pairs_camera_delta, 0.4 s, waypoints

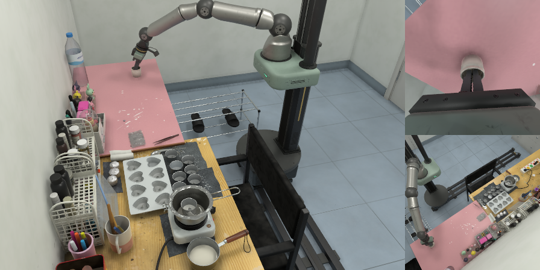R -386 -388 2051, -36 70 62, -14 61 -78, 3. Base. Camera 1011, 0 -79 -62

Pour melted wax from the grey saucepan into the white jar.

position x=+0 y=-2 z=-1 grip=+6
